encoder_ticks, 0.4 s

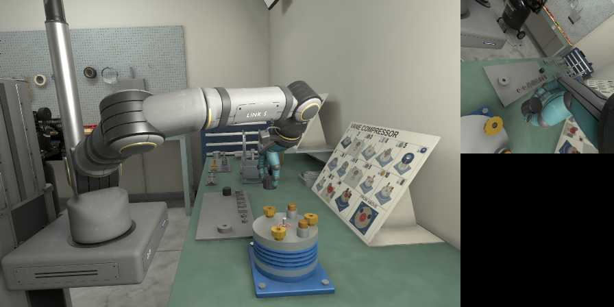R joints 56 65 87 82 -28 87 -84, 469 24 170, 0 0 -100, -32 95 0, 26, tips 12 21 104, 20 60 105, 6 60 105. Torso joints 486. Base. Camera 363 -605 368, 2 98 -20, 100 -3 -4
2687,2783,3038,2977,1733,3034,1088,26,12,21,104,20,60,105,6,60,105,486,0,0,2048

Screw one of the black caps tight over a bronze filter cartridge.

2680,2790,3028,2874,1729,3119,1031,12,13,36,100,19,52,104,6,52,103,486,0,0,2048
